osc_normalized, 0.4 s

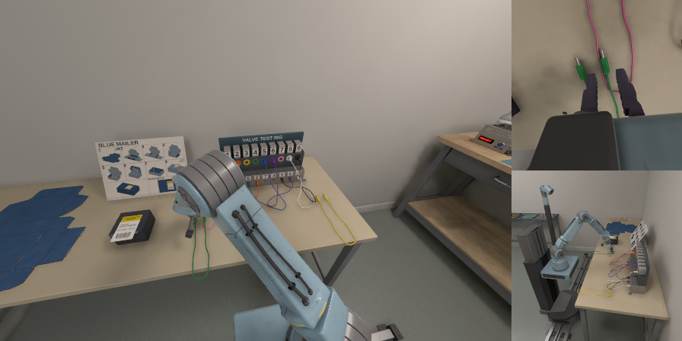R 543 333 54, 44 0 -90, -1 -100 -1, 26. Base. Camera 25 170 672, 78 -14 -61, -17 -99 0

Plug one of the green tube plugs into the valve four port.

[0.007, 0.206, -0.087, 0.001, -0.001, 0.109, 0.29, 0.000, 0.000, 0.000]
